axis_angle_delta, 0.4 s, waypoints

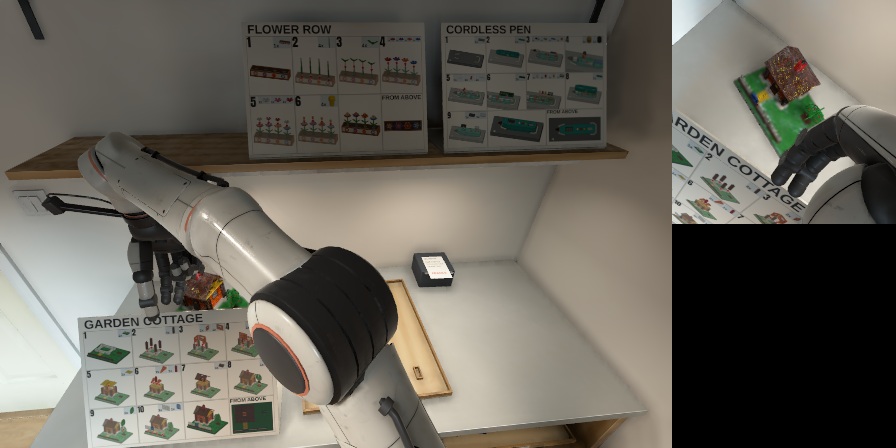R 498 459 330, -46 0 -89, 89 2 -46, 64, tips 21 24 176, 34 109 178, 9 109 178, -14 57 94, -30 56 84. Base. Camera 31 151 803, 84 -7 -54, -9 -100 0

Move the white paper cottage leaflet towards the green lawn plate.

position: -8.3 0.1 -0.8; rotation: -0.74 0.51 0.43 0.3; gripper: 6.4; thumb: 0.0 0.0 0.0; index: 0.0 0.0 0.0; middle: 0.0 0.0 0.0; ring: 0.0 0.0 0.0; little: 0.0 0.0 0.0
base: 0.0 0.0 0.0
